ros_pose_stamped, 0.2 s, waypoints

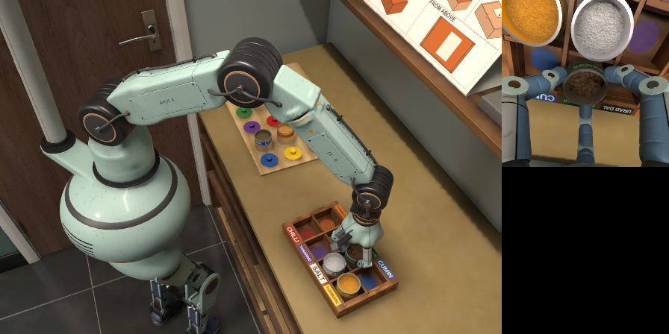R 177 -567 63, 0 0 -100, 69 72 0, 49, tips 0 -33 146, 29 16 147, -28 17 146. Base. Camera -448 -759 1090, 51 42 -75, 60 -80 -4
pose: {position: {x: 0.1769, y: -0.5672, z: 0.0632}, orientation: {x: -0.374, y: -0.927, z: 0.000, w: 0.001}}
gripper: {position: 0.0494}
thumb: {thumb_x: 0.0000, thumb_y: -0.0327, thumb_z: 0.1464}
index: {index_x: 0.0286, index_y: 0.0160, index_z: 0.1466}
middle: {middle_x: -0.0281, middle_y: 0.0167, middle_z: 0.1463}
base: {forward: 0.0000, left: 0.0000, turn_left: 0.000}

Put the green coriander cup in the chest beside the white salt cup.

pose: {position: {x: 0.1768, y: -0.5671, z: 0.0628}, orientation: {x: -0.380, y: -0.925, z: -0.002, w: 0.001}}
gripper: {position: 0.0622}
thumb: {thumb_x: 0.0000, thumb_y: -0.0387, thumb_z: 0.1464}
index: {index_x: 0.0344, index_y: 0.0197, index_z: 0.1466}
middle: {middle_x: -0.0330, middle_y: 0.0192, middle_z: 0.1464}
base: {forward: -0.0008, left: 0.0000, turn_left: -0.001}
